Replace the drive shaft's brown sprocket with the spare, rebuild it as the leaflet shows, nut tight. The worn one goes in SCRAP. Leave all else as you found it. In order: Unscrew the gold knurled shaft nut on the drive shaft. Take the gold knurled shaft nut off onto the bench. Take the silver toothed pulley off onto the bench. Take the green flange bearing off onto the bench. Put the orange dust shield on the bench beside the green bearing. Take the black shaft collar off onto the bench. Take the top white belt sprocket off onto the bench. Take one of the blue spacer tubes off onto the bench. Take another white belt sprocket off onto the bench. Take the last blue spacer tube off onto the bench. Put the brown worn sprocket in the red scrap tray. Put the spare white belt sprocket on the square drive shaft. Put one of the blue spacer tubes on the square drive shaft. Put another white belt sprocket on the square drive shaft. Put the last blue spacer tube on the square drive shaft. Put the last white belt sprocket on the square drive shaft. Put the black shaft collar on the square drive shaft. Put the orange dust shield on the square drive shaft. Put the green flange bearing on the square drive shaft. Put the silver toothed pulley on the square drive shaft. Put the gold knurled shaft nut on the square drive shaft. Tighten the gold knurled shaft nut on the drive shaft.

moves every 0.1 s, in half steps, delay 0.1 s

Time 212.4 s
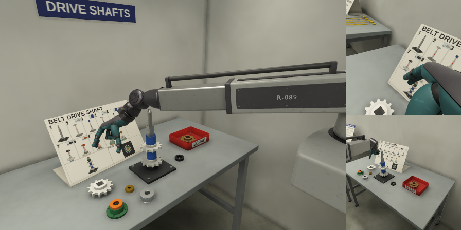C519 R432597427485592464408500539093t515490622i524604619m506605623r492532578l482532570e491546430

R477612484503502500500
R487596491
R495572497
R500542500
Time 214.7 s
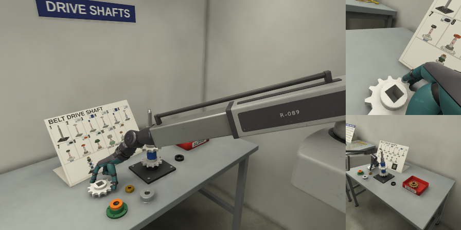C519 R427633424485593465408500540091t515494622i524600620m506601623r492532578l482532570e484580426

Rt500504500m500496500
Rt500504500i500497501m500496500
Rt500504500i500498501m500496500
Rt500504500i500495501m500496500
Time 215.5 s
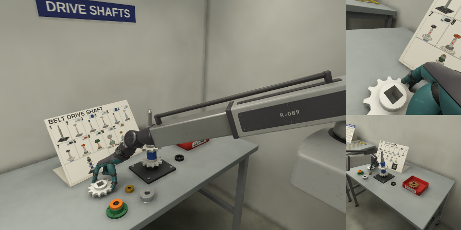C519 R427633424485593465408500540076t515502622i524591622m506595623r492532578l482532570e484580426

Rt500501500i499500500
Rt500512500i499498500m500495500r500499498l501500499
Rt501521499i499495500m500491500r500499496l501499496
R500496503t501525498i499489501m500488500l502499496
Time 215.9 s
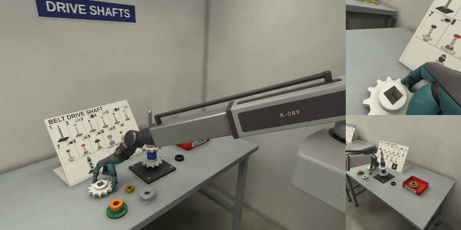C519 R427633424485593465408500540075t515502622i524590623m506595623r492532578l482532570e484580426

R500478503i499488501r500499496l502499496
R500454503t501523498i499486501m500485499r500499496l502500496
R503422502r500499496l501499496
R505396506t502524498r500499496l501499496
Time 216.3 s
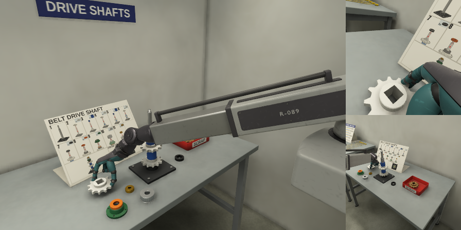C519 R427629424485593465408500540072t515505622i524589623m506594623r492530574l484531565e484576426

R512382511r500499496l500499496
R518378516
R527380521r500499496l500500498
R532382528r500499496l500501498
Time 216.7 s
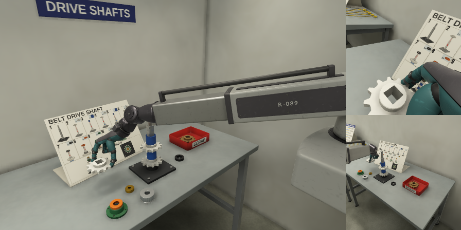C519 R429605426485593466408500540071t515504622i524588623m506593623r492529570l484530560e487555427

R540386533
R548390539r500500496l500501499
R556396545
R563404550
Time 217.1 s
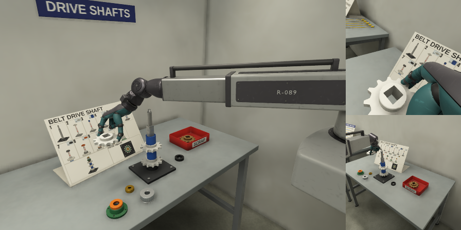C519 R438581432485593466408500540071t515504622i524588623m506593623r492528566l483531557e495534432

R569412554
R576420562
R583432566
R586444569
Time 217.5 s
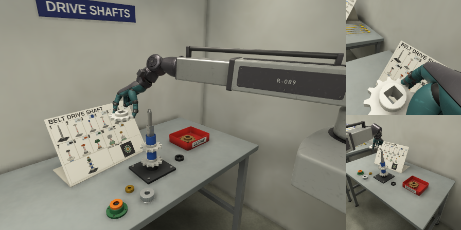C519 R452562443485593466408500540071t515504622i524588623m506593623r492528565l483531557e509518441

R586462569
R581482565
R561506548
R535522530
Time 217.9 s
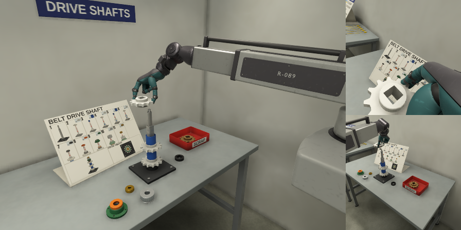C519 R470553457485593465408500540071t515504622i524588623m506593623r492528565l483531557e525511452

R517518514
R505506506
hold
hold
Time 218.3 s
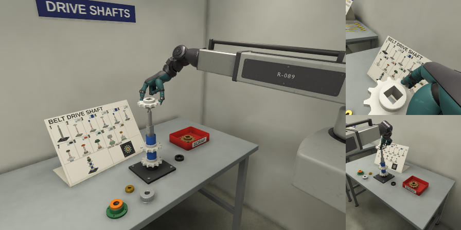C519 R475556460485593465408500539071t515504622i524588623m506593623r492528565l483531557e529514455

R500512503496502499500
R499524504493502500500
R501530506494500501500
R501530506
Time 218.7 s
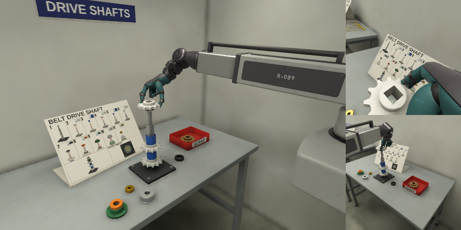C519 R474560461485592463408501540071t515504622i524588623m506593623r492528565l483531557e528516456

R500538503
R502546501
R502550501
R503552502
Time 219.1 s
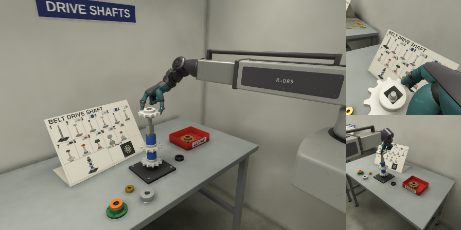C519 R474569461485591462408501540071t515504622i524588623m506593623r492528565l483531557e528523456

R503542502t503525498i499488501r500500498
R502530501
R500522503
R500518503
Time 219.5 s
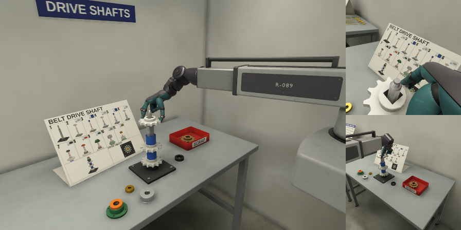C519 R475577461485591462408501540071t515504622i524588623m506593623r492528565l483531557e528531456

R500510503
R502504501
hold
hold
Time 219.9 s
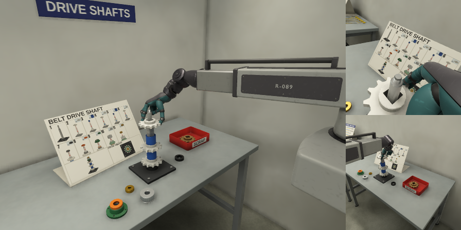C519 R474579461485591462408501540071t515504622i524588623m506593623r492528565l483531557e528533456

R503514502
R503530502
R502536501
R502532501
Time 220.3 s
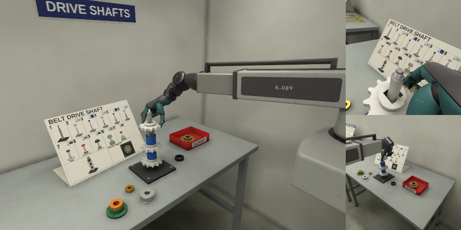C519 R474583461485591462408501540071t515504622i524588623m506593623r492528565l483531557e528536456

R502528501
R503522502
R502510501
R502502501
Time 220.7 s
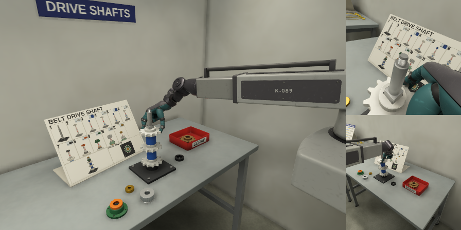C519 R474589461485591462408501540071t516504622i524588623m506593623r492528565l483531557e528541456

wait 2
R502502501t500513499i500494500m500494500r500500499
Rt499500500i500499500m500499500r500500501l500501500
Rt500499500i500501500m500501500r499500500l500500499
R502500501r500500499l500499500
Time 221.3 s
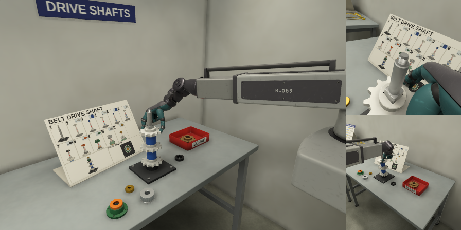C519 R474589461485591462408501540074t515503622i524589623m506594623r492528565l483531557e528542456

Rt500499500m500501500r500500499l500499500
Ri500501500
Rt500495500i500504499m500504500r500500501l500500501
Rt500492500i499510498m500509500r500501505l500500502
Rt500491500i499513497m500509500l500501507
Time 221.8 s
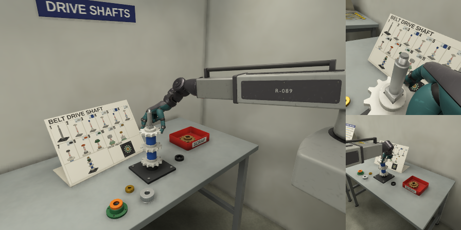C519 R475589461485591462408501540081t515499622i524593622m506598623r492528565l483531557e528542456

Ri500508498m500505500r499502509l500501511
Ri500503499m500501500r499502509l500501510
Rm500499500r499501503l500500505
Rr500501503l500501504
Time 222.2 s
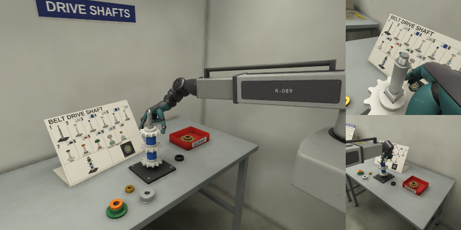C519 R475589461485591462408501540093t515492622i524602620m506604623r491531576l482531567e528542456

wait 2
R500480503t500503500i500498501m500496500l500501502
R500458503t500506500i500495501m500493500
R502442504t500509500i500492502m500490500
R504440512503500500500t500511500i500491502m500489500
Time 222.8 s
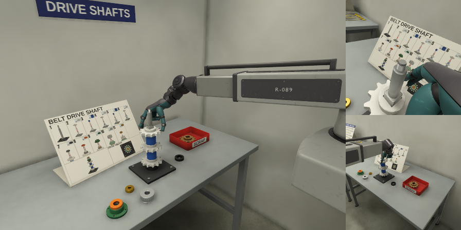C519 R474585461485591462408501540091t515494622i524600620m506600623r492531578l482532570e528538456

R510468534507502497500t500511500m500489500
R519506556513504495500t500505500i500493501m500495500
R533544568519506491500t500502500i500494501m500496500
R545570568521506491500t500501500
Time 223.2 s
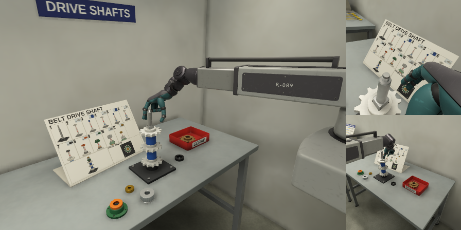C519 R477578467486594468409501541068t515506622i524591622m506588623r492531578l482532570e529532459

R557586555524506490500
R564592538525506489500t500503500
R571596521524506487500t500504500i500497500m500497500
R573598508521506488500t499500500i501500500m501500500
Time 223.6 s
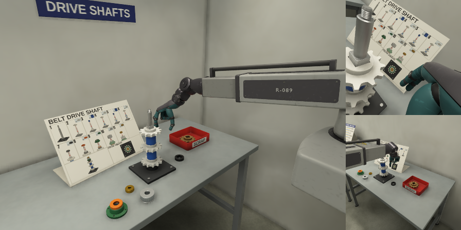C519 R490598480493599486411500546063t515508622i524586623m506586623r492531578l482532570e539547460

R570594495519506491500t500502500i500499500m500499500
R561586490516504492500t500499500i500502500m500501500
R543570491509502494500
R523550495505502496500i500501500
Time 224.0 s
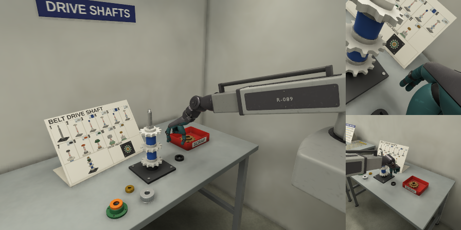C519 R502616480498600497413500549060t515510622i524585623m506585623r492531578l482532570e546559454

R511528498
hold
hold
hold
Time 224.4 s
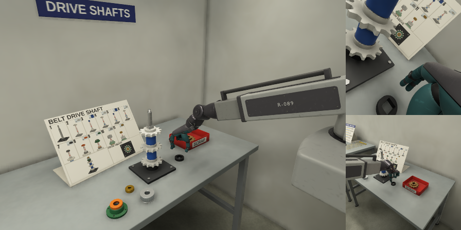C519 R506623479500600500413500550062t515509622i524586623m506586623r492531578l482532570e548565452

R499516502
R499534502
R500546500
R500546500
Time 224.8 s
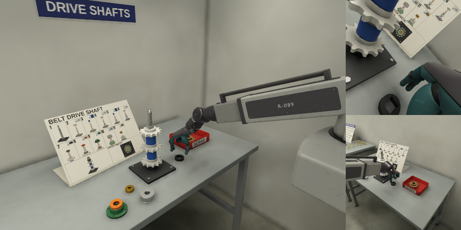C519 R505627479500600500413500550062t515509622i524586623m506586623r492531578l482532570e548567452

R502538501
R502530501
R502516501
hold
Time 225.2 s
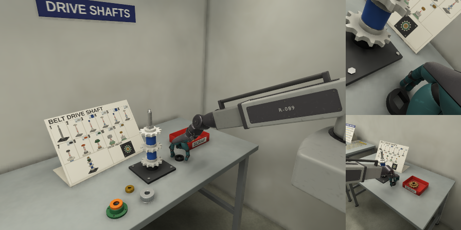C519 R506635479500600500413500550062t515509622i524586623m506586623r492531578l482532570e548575452

hold
R500500503t500503500i500499500m500498500
Rt500506500i500496500m500495500
Ri500496500
Ri500496500m500495500
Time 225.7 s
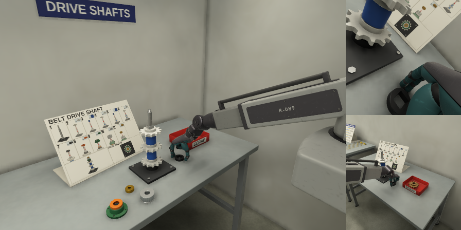C519 R506635479500600500413500550056t515512622i524584623m506583623r492531578l482532570e548575452

Ri500496500m500495500
Ri500496500m500495500
Rt500502500i500496500m500495500
Rt500503500i500496500m500495500
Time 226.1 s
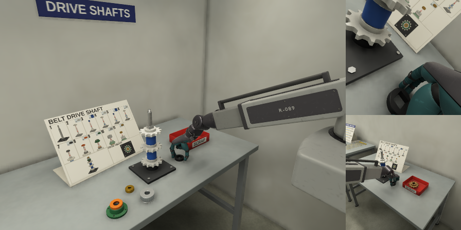C519 R506635479500600500413500550048t515515622i524579623m506577623r492531578l482532570e548575452

Ri500495500m500495500
Rt500499500i500495500m500500499
Ri500494500m500501500
Rt500499499i500496500
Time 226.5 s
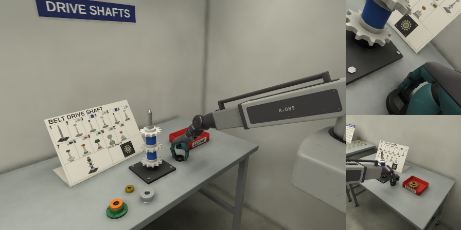C519 R506635479500600500413500550045t515515623i524574623m506575623r492531578l482532570e548575452

Rt501511498i500496499m500495499r500500499l501500500
Rt501521496i499493499m500490498r500499496l501499496
R500498500t502527494i499489498m500487497
R500478500t502524494r500499496l502499496
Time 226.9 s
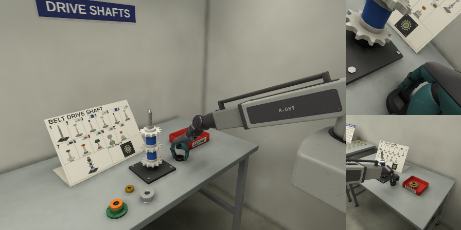C519 R506635479500600500413500550041t515517622i524573623m506573623r492531576l482532568e548575452

R500454503i498486498m499487496r500499496l502500496
R499424502r500499496l501500496
R496400499t502523494r500499496l501499496
R493384495r500499496l500499496
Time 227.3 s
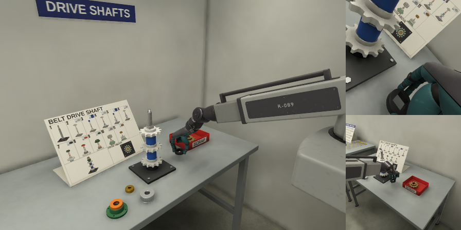C519 R505623479500600500413500550040t515517622i524573623m505573623r492530572l484531563e548567452

R487380494r500499496l500500496
R483378490
R476378485r500499496l500500498
R469382481500500500500
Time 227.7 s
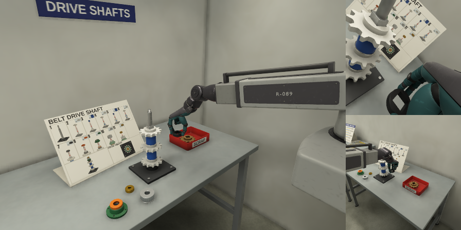C519 R502597477500600500413500550040t515517622i524573623m505573623r492529568l483531558e547546450

R462384478r500500496
R455388470
R448394466
R439402459
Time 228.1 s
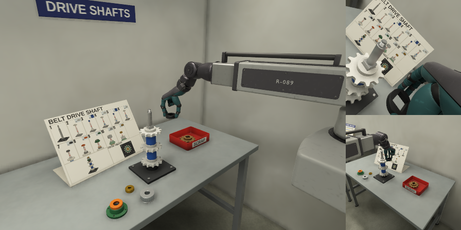C519 R494572470500600500413500550040t515517622i524573623m505573623r492528565l483530557e540525445

R429414455
R428436453
R432460454
R448494466
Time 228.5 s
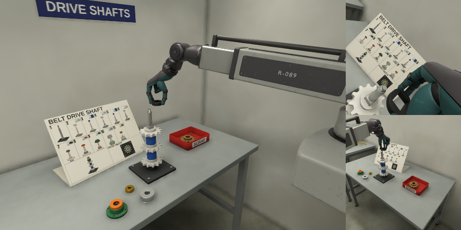C519 R479556460501600500413500550040t515517622i524573623m505573623r492528565l483530557e528510438

R469516481499502502500
R487518494
hold
hold
